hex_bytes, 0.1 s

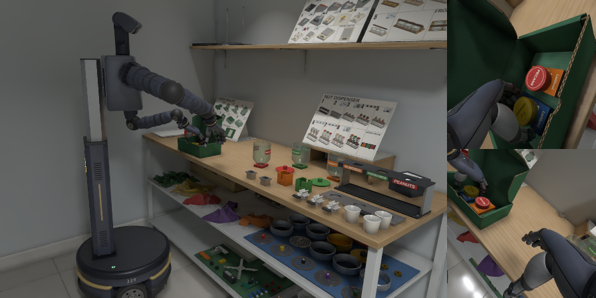R -52 446 1746, -11 99 8, 55 0 83, 96, tips 15 -12 123, 21 106 124, 4 106 126, -12 107 122, -28 103 103. L -172 535 2072, -4 97 26, -99 0 -15, 67, tips 14 -6 125, 21 -88 126, 4 -88 126, -12 -88 122, -27 -88 109. Base. Camera 1354, 1 26 97, 100 -2 0

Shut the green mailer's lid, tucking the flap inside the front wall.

8008008008008008000008008008008008008008008008008008008008008008008008008008008008004C48008008008008008008008008008008008007F37ED800800800800
